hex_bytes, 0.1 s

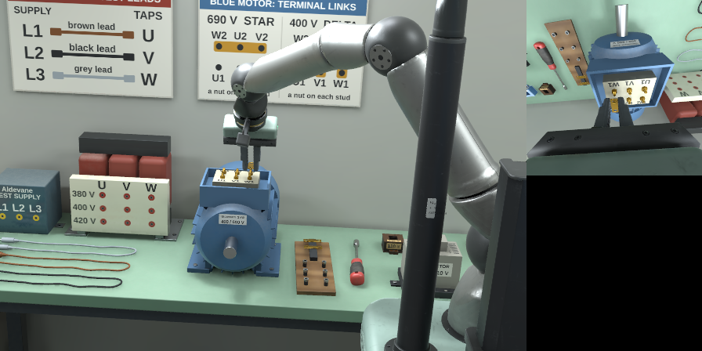R -8 542 1595, 3 91 42, -100 0 6, 13. Camera 800, 1 34 94, 100 -4 0

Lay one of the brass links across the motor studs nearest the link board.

80B802826800800800FFF
